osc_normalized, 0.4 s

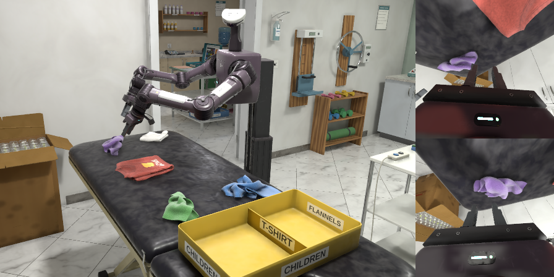R 656 -251 1014, 47 18 -87, -18 98 10, 33. L 659 79 999, 43 -32 -85, 62 79 2, 32. Base. Camera 724 1973 1576, -24 -92 -31, -97 25 2

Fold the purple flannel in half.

[0.412, 0.178, 0.026, -0.071, -0.060, 0.372, 0.45, 0.161, -0.374, 0.085, 0.004, 0.058, 0.419, 0.47, 0.000, 0.000, 0.000]
